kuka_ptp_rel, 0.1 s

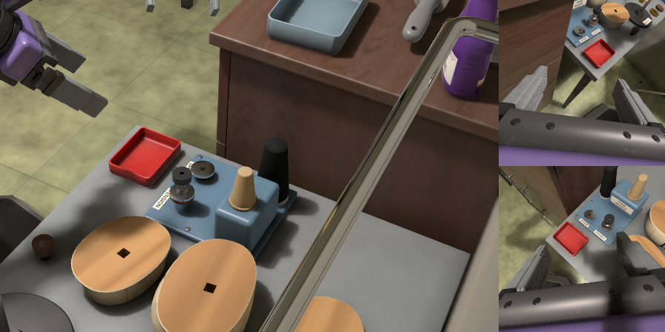R joints 148 31 49 125 113 23 6, 442 26 213, 34 61 -71, 89 -46 3, 94. L joints 128 138 66 143 86 81 -50, 351 321 158, 58 -59 -56, -64 -76 14, 94. Torso joints 605. Camera 1088 -497 838, -42 59 -68, 78 62 6

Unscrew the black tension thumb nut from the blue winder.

R: PTP_REL {A1 -1.50, A2 -3.82, A3 -0.20, A4 -3.29, A5 0.46, A6 1.60, A7 2.07}
